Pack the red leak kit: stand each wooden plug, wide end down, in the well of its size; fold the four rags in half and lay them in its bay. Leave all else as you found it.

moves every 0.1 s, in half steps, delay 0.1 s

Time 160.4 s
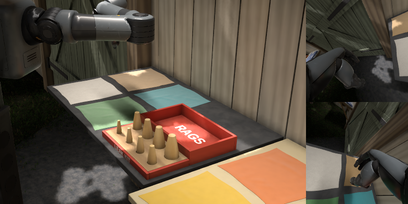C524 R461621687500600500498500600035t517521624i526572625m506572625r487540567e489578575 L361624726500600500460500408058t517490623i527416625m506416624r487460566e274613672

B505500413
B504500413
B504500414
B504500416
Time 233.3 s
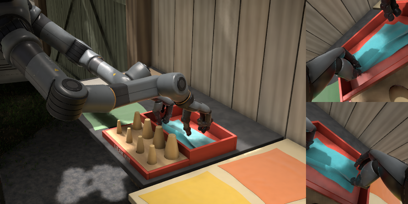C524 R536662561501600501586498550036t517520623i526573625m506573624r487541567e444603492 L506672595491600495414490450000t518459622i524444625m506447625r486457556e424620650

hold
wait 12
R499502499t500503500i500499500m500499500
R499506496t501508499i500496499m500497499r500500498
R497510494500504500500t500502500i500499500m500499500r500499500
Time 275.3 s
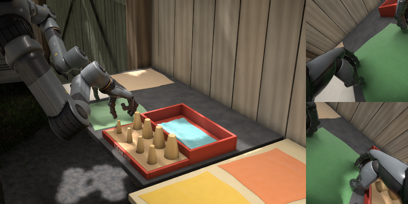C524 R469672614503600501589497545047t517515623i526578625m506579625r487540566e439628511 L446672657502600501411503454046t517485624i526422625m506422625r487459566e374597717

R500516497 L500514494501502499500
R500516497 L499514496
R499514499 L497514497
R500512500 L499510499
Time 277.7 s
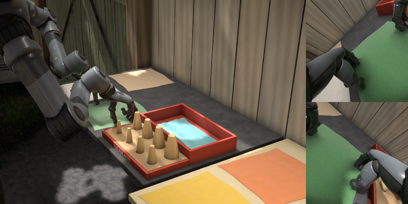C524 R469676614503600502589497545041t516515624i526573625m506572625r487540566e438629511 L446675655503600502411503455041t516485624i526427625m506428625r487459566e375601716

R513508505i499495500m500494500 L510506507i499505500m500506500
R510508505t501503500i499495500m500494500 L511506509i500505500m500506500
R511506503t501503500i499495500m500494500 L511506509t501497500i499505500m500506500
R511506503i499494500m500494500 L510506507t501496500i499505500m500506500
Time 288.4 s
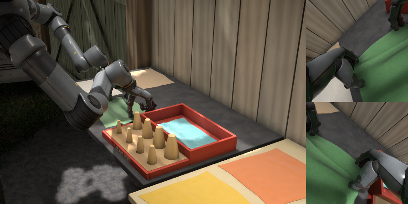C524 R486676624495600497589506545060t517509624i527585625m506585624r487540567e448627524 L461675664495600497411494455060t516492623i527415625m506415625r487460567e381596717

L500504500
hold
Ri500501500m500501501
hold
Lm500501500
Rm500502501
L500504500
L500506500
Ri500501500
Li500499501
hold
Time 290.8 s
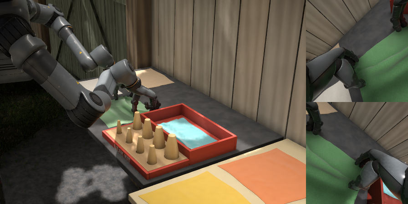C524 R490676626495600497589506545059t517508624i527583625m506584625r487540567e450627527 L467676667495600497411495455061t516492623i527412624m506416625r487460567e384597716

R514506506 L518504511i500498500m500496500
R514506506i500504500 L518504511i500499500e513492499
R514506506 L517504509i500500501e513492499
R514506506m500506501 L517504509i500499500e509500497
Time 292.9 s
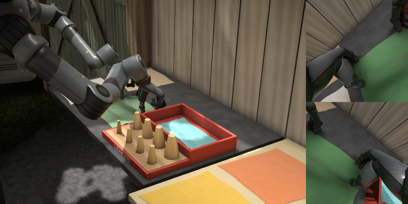C524 R496675629484598492588518544046t517518623i527583625m506578624r487541561e455623534 L473676670495600497411495455061t516492623i527414625m506415625r487460567e387596715

R508504503t500492500 L503504503
Ri500505500m500505500r500500502
Ri501506500
R501502501i501506500m500505500 L501502501500500500500i500499500
Ri501507500 Lm500499500
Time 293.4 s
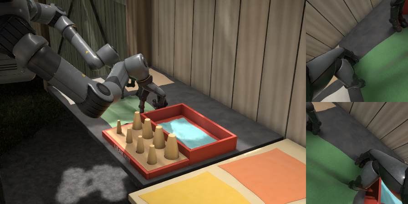C524 R497675630483598492588519544057t517509623i527582624m506583624r487540567e455623535 L474676670495600497411495455061t516492623i527415625m506415625r487460567e387596715

hold
Ri501506500m500503501
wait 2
R504504502
R508504503 L503504500
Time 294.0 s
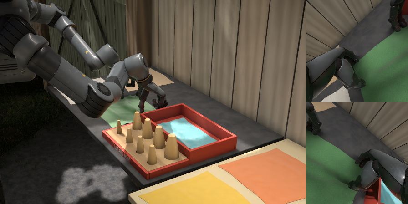C524 R497675630483598491588519544061t517509623i527586625m506585625r487540567e455623535 L473676670496600497411495455061t516492623i527414625m506414625r487460567e387596715

R510506505 Li500500499
R513506505
R514504506
R515504508 L504502502i500500501
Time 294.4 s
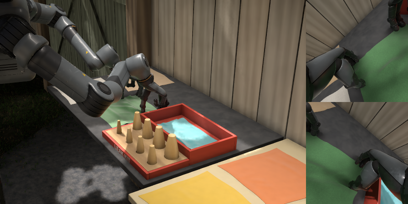C524 R498675630483598492588519544060t517509623i527585625m506585625r487540567e456622537 L474676670496600497411495455061t516492623i527415624m506415624r487460567e387596715

R515506508
R515506508 L504502502m500499501
R514506506i500504500 L506502503
R514506506 L507504504
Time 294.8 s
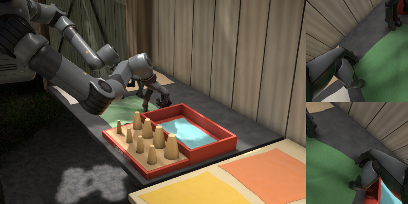C524 R501675632483598491588519544060t517509623i527585625m506585625r487540567e456622539 L474676670496600497411495455060t516492623i527416625m506415625r487460567e387596715

R514506506 L507504504
R513506505m500504500 L506504503
L506504503i500498500
Lm500498500
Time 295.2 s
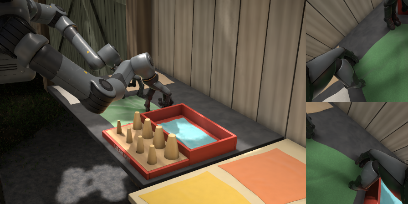C524 R503675633483598492588519544060t517509623i527585625m506585624r487540567e457621540 L475676671496600497411495455059t516492623i527416625m506416625r487460567e387596715

Rm500504501 Li500497500
hold
Lm500498500
Ri500505500 Lm500498500
Li500497499
hold
L503502500
R503504500 L503500500
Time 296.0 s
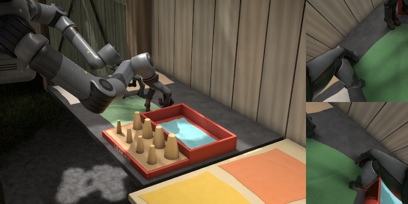C524 R503675633484598492588518544060t517509623i527585625m506585625r487540567e457621540 L475676671496600497411495455061t516492623i527414624m506414625r487460567e387596715

R503500500 L503496500i500500501
R503496500 L501490501i500502501
R501492499500500500500 L499484499m500501500
R493486493503498497500i500499500m500502500 L492482494501498499500
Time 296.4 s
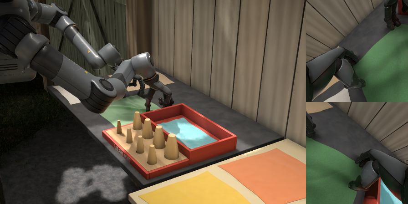C524 R503674633483598491588519544063t517509623i527589625m506587625r487540567e457621540 L475675671495600497411495455062t516492623i527413625m506413625r487460567e387596715

R483484488504496493500i500496500m500498499 L485484490501496499500
R477490481506494489500m500497499 L477490484502494496500
R472498479508494488500 L474496481503494494500
R471502478506494489500i500499500 L474500481504494496500
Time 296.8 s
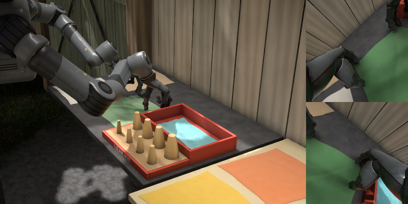C524 R500672631488599494587513547062t517508623i527586625m506587624r487540567e456622535 L472671669497600498412497452061t516492623i527415625m506414625r487460567e386595716

R471502478506494489500m500499500 L477502481503494497500
R474502478506494489500 L475502482502494496500
R477504481506494489500 L477502484502494496500
R481504485505496490500e488500470 L481502488503496497500
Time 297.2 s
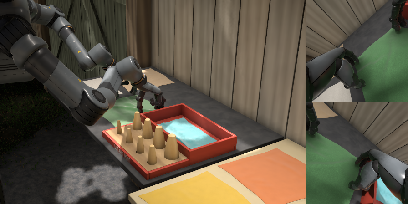C524 R495672626497600499586503551061t517508623i527585625m506586624r487540567e451624525 L467671665501600500414500448061t516492623i527415625m506414625r487460567e384598716

R486504488503496494500e492498477 L486502488503498497500
R492504494503498497500 L492502494
R494504497 L494504497501498499500
hold
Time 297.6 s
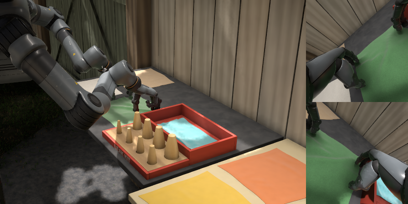C524 R492673624502600502584497554061t517508623i527585625m506585624r487540567e449625520 L464672663503600502416503446061t516492623i527415625m506414625r487460567e384599715

hold
hold
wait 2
R499500499 L499500499
R497500497 L497500497499500501500
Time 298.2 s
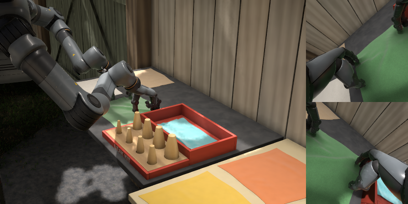C524 R491673623502600502584497554061t517508623i527585625m506585624r487540567e449625520 L464672663503600502416504446061t516492623i527415625m506414625r487460567e383600715

R493500496499500501500 L493500496
R490500493 L492500494499500501500e501494501
R486502491497500503500 L486502491498500504500
R485504490497500506500 L483502491497500506500
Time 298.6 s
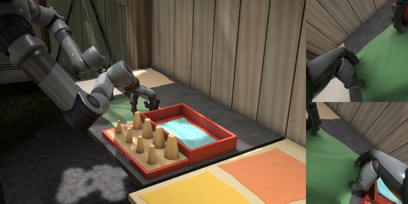C524 R490673622502600501584498554061t517508623i527585625m506585624r487540567e448625519 L462672662502600501416502446061t516492623i527415625m506414625r487460567e383600715

R482504489497500506500 L482504489497500506500
R482502489497500506500 L482504489497500506500
R485506490497500506500 L483508488497500506500
R488510492 L488510492
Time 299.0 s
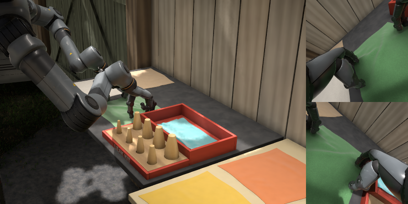C524 R486674620498600499584503554061t517508623i527585625m506585624r487540567e447625518 L458673659498600499416497446061t516492623i527415625m506414625r487460567e383600715

R493512496499500501500 L493512496499500501500
R497512497 L499512499
R500508500 L500510500
R500504500 L500506500
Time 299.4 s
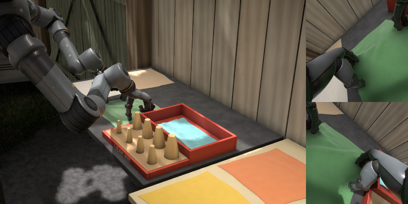C524 R485676619497600498584504554061t517508623i527585625m506585624r487540567e446626517 L457675659497600498416496446060t516492623i527415625m506415625r487460567e383601715

R500504500
hold
Rm500500501
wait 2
R494504497 L497504497i500499499
R492504494 L492504494
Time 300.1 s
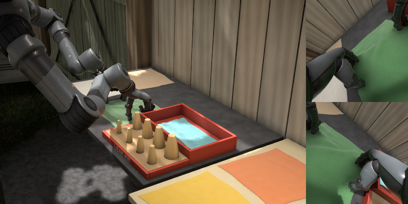C524 R485676619497600498584503554060t517508623i527585625m506585624r487540567e446626517 L457676659497600498416497446060t516492623i527415625m506415625r487460567e382601715

R490504493 L490504493
R489504494 L488504492m500502500
R489506494m500496500 L488504492i500501501
R488506492m500495500 L488504492m500504500
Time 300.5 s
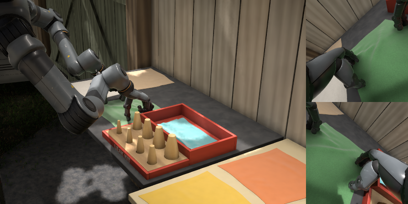C524 R483676618497600498584503554062t517508623i527585625m506589625r487540567e445626516 L456676658497600498416497446062t516492623i527414624m506412625r487460567e382602715

R488504492m500494500 L488504492m500505500
R489504491m500493500 L488504492
R489504491m500493500 L488504492m500505500
R488504492 L488504492
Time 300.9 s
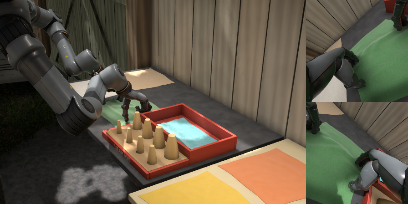C524 R481676617497600498584503554062t517508623i527585625m506587625r487540567e444626515 L454675657498600498416497446062t516492623i527414625m506413625r487460567e381602715

R488504492m500494499 L486504491
R489504494 L486504491m500504499
R490504493 L488504492i500502499e503498500
R490504493 L490504493
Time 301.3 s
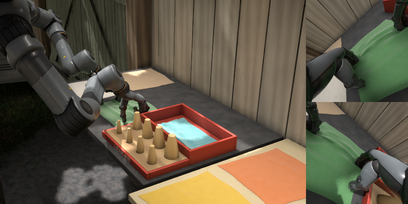C524 R479676616497600498584503554060t517508623i527585625m506583624r487540567e443626513 L452675655497600498416497446061t516492623i527414625m506415625r487460567e381603715

Rm500499500 L493504496m500500501
Li500504500m500498501
Ri500499500
Rm500499501 Li500501500m500498500
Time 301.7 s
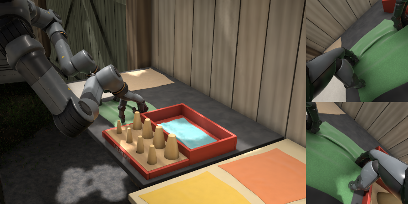C524 R478676615497600498584503554060t517509623i527586625m506583624r487540567e443627512 L450676654497600498416497446059t516492623i527415624m506417624r487460567e381602715

Rm500499501 Li500499500
Rm500500501 L499504499i500498501
Lm500498501
hold
hold
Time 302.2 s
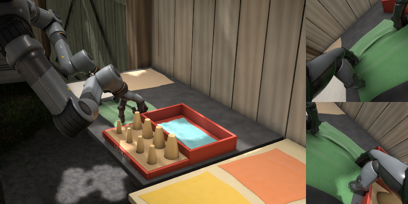C524 R478676615497600498584503554060t517509623i527585625m506584625r487540567e443627512 L450675654497600498416497446060t516492623i527416625m506415624r487460567e381603715

R500502500t500504500i500496500m500495500e507494499 L500502500t500496500i500503500m500503500
R500500500t500506500i500495500 L500500500t500495500i500504500m500505500
R500496500i500495500m500495500 L501496501t500495500
R500490500500500500500t500501500i500499500m500499500 L500490500500502500500t500495500i500504500m500505500
R504484502501500499500t500507500i500496500m500496499r500500499 L504484502501502499500t500499500i500500499m500501500
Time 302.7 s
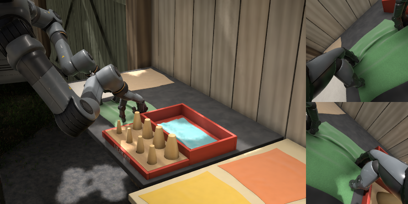C524 R478676615497600498584504554051t517513623i527581625m506581625r487540567e444626512 L450675654497600498416496446053t517488623i527418625m506419625r487460567e381602715

R508484506502500496500t500501500i500499500m500499500r500500499 L508486506503500497500t501495500i500503500m500503500r500500499
R514492509t500507499i500496499m500495499 L515492510t500499500m500502500r500501500
R515498510501500499500t500499500i500499500m500499500r500500501 L521496513502500496500t500496500i500503500m500503500r500500499
R515500510503500497500r500500501 L521498513t500501500i500501500m500500499r500500501
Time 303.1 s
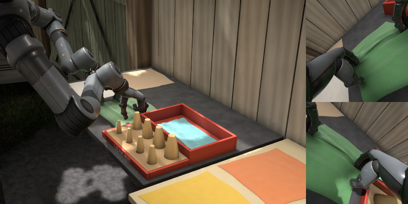C524 R480673616499600499584502554045t517517623i526578624m506578624r487540566e445625513 L452673655498600499416498446046t517484623i526421625m506422625r487460566e381601715

R512500508 L518500513m500499500
R510498507 L514500509501500499500m500499500
R508500506501500499500 L512500508
R506500503 L510500505
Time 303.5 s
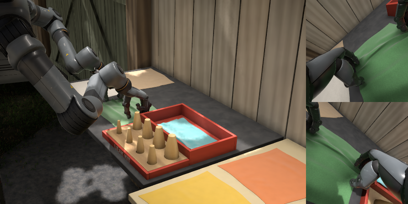C524 R482673618500600500584500554045t517516623i526577625m506577624r487540567e445626514 L456672658500600500416500446046t517484624i526422625m506422624r487460567e382601715

R504500502 L506500503
hold
hold
hold
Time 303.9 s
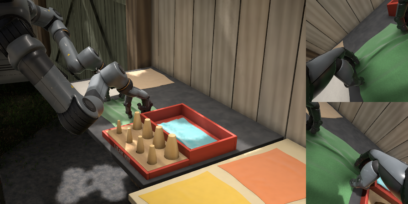C524 R484673618500600500584500554045t517516623i526577625m506577624r487540567e446626515 L457673659500600500416500446046t517485624i526422625m506422624r487460567e382601715

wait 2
Rt500505500i500495500m500495500 Lt500495500i500505500m500505500
R500502500i500498500m500498500r500500499 L499502499
R499504501t500501500i500498500r500500499 L496506498t500499500i500501500m500500501
R499508501t500501500i500498500m500499500 L496508498t500495499i500502499m500502499r500500499
R499510501t500508499i500495499m500495499r500500499 L496510498t500499500i500501500m500501500
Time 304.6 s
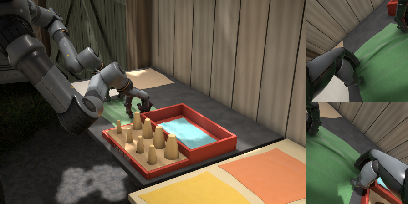C524 R483674618500600500584499554039t517519623i526575625m506575624r487540566e445626515 L457673659500600500416500446039t517481624i526426625m506425625r487460567e382601715

R500512500t500501500i500499500m500499500r500500501 L497512497499500501500t500496500i500503500m500503500
R500512500t500508499i500496500m500496500r500500499 L499510499t501490499i500506500m500506499r500500497
R500510500t500497501i500501501m500501501r500500501 L500508500t500501500i500500501m500501500r500500501
R500506500i500501500 L500506500t500503500i500498500m500499500r500500501
